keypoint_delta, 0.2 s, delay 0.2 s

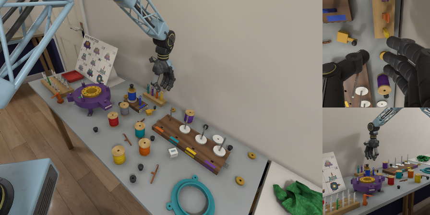R 41 491 798, 4 100 4, 74 -5 68, 24, tips 0 -25 176, 30 26 178, 0 23 178, -30 26 178. Base. Camera 645, 5 63 78, 100 -8 0

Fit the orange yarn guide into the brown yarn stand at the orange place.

R476512557507500503494500503t500500500i500501501m500499500r500500500 B500500500
